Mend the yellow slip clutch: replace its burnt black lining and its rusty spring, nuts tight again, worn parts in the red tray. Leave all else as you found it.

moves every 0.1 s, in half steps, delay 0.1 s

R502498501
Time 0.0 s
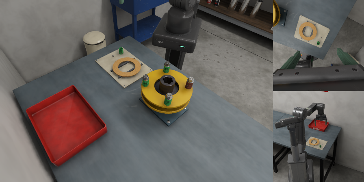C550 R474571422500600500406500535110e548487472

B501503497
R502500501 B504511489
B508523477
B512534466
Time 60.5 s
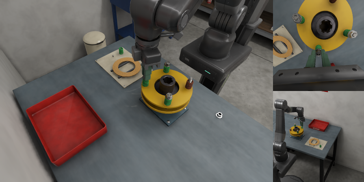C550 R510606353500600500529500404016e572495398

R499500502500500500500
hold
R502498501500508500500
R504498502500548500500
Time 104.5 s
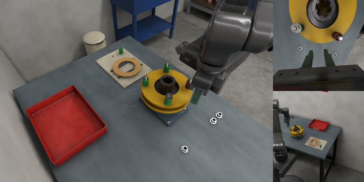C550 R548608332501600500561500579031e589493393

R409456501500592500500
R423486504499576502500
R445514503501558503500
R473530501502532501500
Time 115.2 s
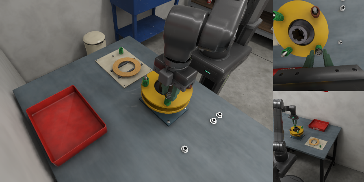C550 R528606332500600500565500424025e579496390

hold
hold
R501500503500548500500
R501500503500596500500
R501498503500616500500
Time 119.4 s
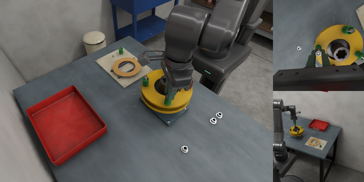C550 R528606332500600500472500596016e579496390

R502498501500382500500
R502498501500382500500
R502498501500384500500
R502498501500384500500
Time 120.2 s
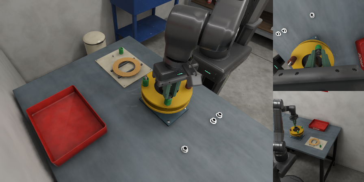C550 R528606332500600500410499456016e579496390

R502498501500384500500
R502498501500382500500
R502498501500382500500
R502498501500384500500
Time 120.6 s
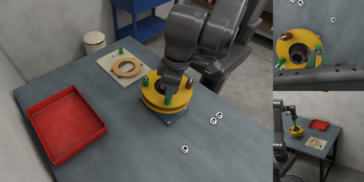C550 R528606332500600499487499401016e579496390

R502498501500384500500
R502498501500390500510
R502498501500430500509
hold
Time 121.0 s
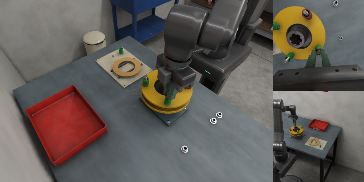C550 R528606332500600500562500422016e579496390

hold
R501500503500508500500
R501500503500548500500
R501498503500592500500
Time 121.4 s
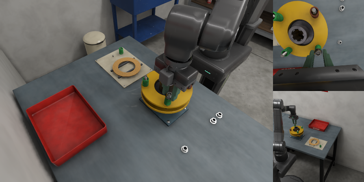C550 R528606331500600500564500423025e579496390

R501498503500614500500
R501498503500616500500
R501498503500616500500
R501498503500618500500
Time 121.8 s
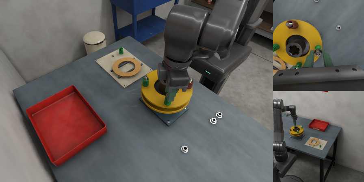C550 R528606332500600500493500400025e579496390

R501498503500618500500
R501500503500616500500
R501500503500616500500
R501498503500616500500
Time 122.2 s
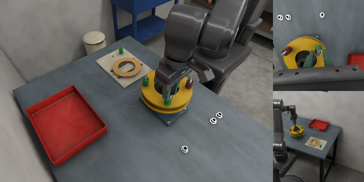C550 R528606332500600499419500441025e579496390

R501498503500618500500
R501498503500618500500
R501498503500616500500
R501498503500616500500
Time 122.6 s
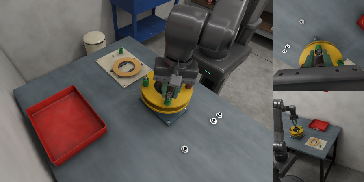C550 R528606332500600500403500525025e579496390

R501500503500616500500
R502500501500616500500
R502498501500618500500
R501498503500618500500
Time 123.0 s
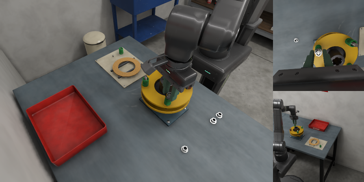C550 R528606332500600501466499594025e579496389

R501498503500616500500
R501498503500616500500
R501498503499618502500
R501498503499618502500
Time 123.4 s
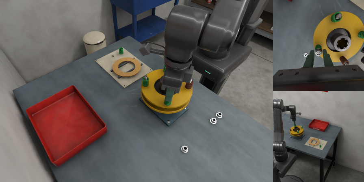C550 R528606332500600501541499591025e579496389

R501498503498616499500
R499498502498608499483
R499498502500568500500
R502500501500524500500
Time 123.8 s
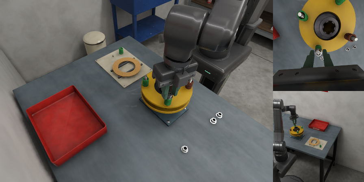C550 R528606332501600500596499530025e579496390

R502500501500504500500
hold
hold
R502500501500452500500
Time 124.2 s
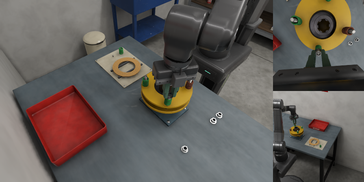C550 R528606332501600500598499519016e579496390

R502500501500402500500
R502500501500384500500
R502500501500384500500
R502500501498384499500
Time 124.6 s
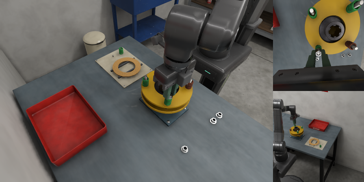C550 R528606332500600501565500576016e579496389

R502500501498382499500
R502500501500382500500
R502500501500384500500
R502500501500384500500
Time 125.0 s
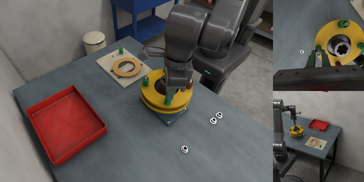C550 R528606332500600500494500600016e579496390

R501500503500384500500
R501500503500382500500
R501500503500382500500
R502500501500384500500
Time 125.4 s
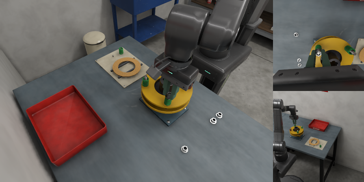C550 R528606332500600500414500550016e579496390

R502500501500384500500
R501500503500382500500
R501500503500382500500
R501500503500384500500
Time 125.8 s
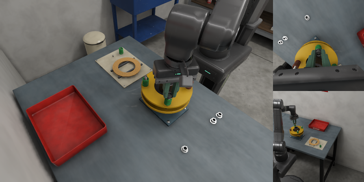C550 R528606332500600500406500466016e579496390

R501500503500384500500
R501500503500384500500
R501500503500382500500
R501500503500382500500
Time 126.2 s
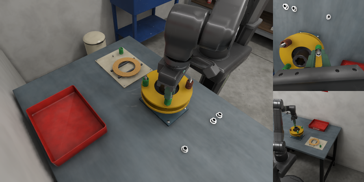C550 R528606332500600500465500406016e579496390

R502500501500384500500
R502500501500384500500
R502500501500390500510
R502500501500430500509
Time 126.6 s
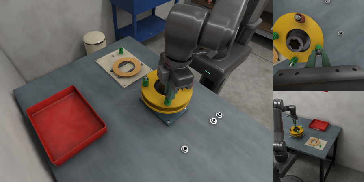C550 R528606332500600500539500408016e579496390

hold
hold
hold
hold
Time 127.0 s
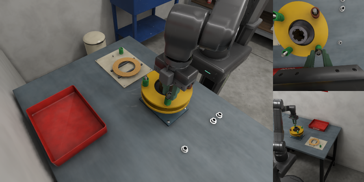C550 R528606332500600500566500425025e579496390

R501498503500508500500
R499498502500548500500
R499498502500592500500
R501498503500612500500
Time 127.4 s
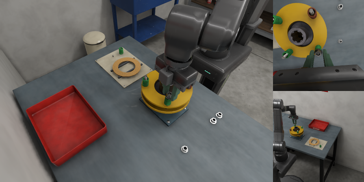C550 R528606332500600500554500416025e579496390

R501498503499616502500
R501498503499618502500
R501498503500618500500
R501498503500616500500
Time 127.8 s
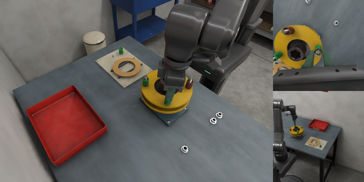C550 R528606332500600500472500404025e579496390

R501498503500616500500
R501498503500618500500
R501500503500618500500
R501500503500616500500
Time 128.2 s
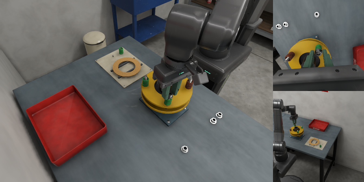C550 R528606332500600500408500460025e579496390

R502498501500616500500
R502498501500616500500
R501498503500616500500
R501498503500618500500
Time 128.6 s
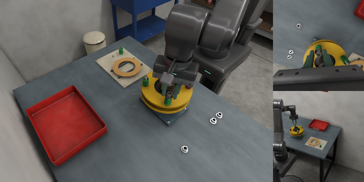C550 R528606332500600500416500554025e579496390

R501498503500618500500
R501500503500616500500
R501500503500616500500
R501498503500616500500
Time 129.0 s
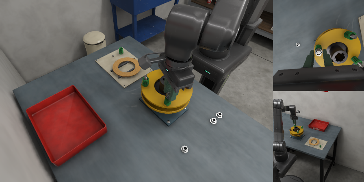C550 R528606332500600500477500597025e579496390

R501498503499618502500
R501498503499618502500
R502498501500616500500
R502498501500616500500
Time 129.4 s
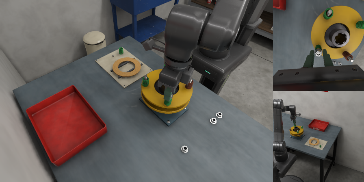C550 R528606332500600500568500573025e579496390

R501500503500608500483
R501498503500568500500
R501498503500526500500
hold
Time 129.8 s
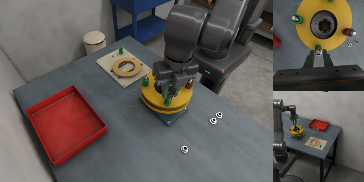C550 R528606332500600500598500519017e579496390

hold
hold
R501498503500492500500
R501498503500452500500
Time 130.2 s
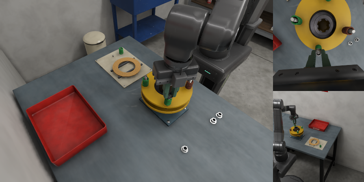C550 R528606332500600500598500521016e579496390

R501498503500410500500
R501498503500390500500
R501498503498386499500
R501498503498386499500
